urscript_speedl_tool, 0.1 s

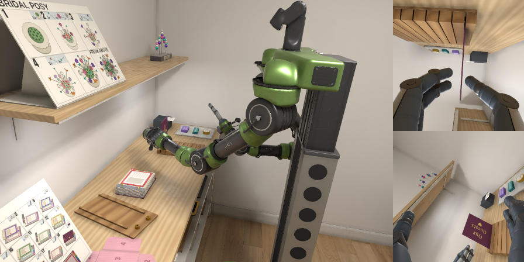R 132 468 1452, -41 -17 89, 42 83 35, 126, tips 0 -81 142, 12 79 144, -12 80 144. L -174 616 1515, 24 34 91, -97 0 26, 20, tips 0 19 145, 12 -18 146, -12 -18 146. Base. Camera 760, 2 36 93, 100 -6 0

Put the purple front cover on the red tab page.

speedl(in_tool([0.000, 0.000, 0.000, 0.00, 0.00, 0.00]), a=5) # right
rq_move(0) # right
set_thumb([0.000, 0.000, 0.000]) # right
set_index([0.000, 0.000, 0.000]) # right
set_middle([0.000, 0.000, 0.000]) # right
speedl(in_tool([-0.050, 0.015, 0.076, 0.02, 0.01, -0.06]), a=5) # left
rq_move(233) # left
set_thumb([0.000, -0.016, 0.000]) # left
set_index([0.000, 0.012, 0.000]) # left
set_middle([0.000, 0.012, 0.000]) # left
set_base([0.000, 0.000, 0.00])
